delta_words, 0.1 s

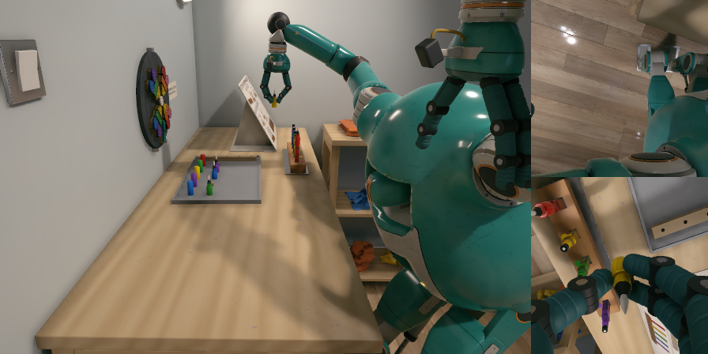R 33 198 1294, -4 100 2, -96 -4 28, 6, tips 0 -13 145, 12 11 146, -12 11 147. L 238 132 433, 0 100 0, -25 0 97, 126, tips 0 75 145, 12 -74 147, -12 -74 147. Base. Camera 441, 0 35 94, 100 0 0

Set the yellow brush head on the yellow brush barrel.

R right 44 down 19 near 4 ccw 1 close 6t500512495i500492496m500489495 L right 0 B500500500
